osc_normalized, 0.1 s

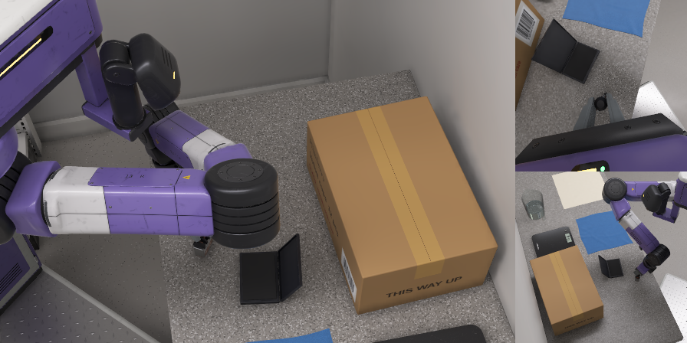R 454 278 982, 33 -10 -94, -28 -96 0, 25. Camera 1047 -293 2317, -35 45 -82, 82 57 -4

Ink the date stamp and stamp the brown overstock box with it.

[0.019, 0.002, 0.069, 0.000, 0.000, 0.014, 1.00]
